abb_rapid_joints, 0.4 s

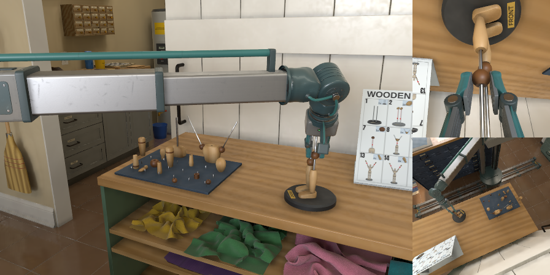R joints 55 90 227 233 30 -81 -75, 693 -714 150, 49 16 -86, -31 95 0, 20. Torso joints 703. Base. Camera -230 -880 474, 84 45 -30, 46 -89 -2
MoveAbsJ [54.7,89.5,227.0,232.7,30.0,-80.8,-75.1], vmax, fine, tool0;
g_MoveTo 20.0;
Set_torso [703.0];
Set_base [0.0,0.0,0.0];

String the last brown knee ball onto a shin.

MoveAbsJ [54.7,87.5,227.1,232.7,30.2,-79.1,-76.1], vmax, fine, tool0;
g_MoveTo 30.2;
Set_base [0.0,-0.1,0.0];
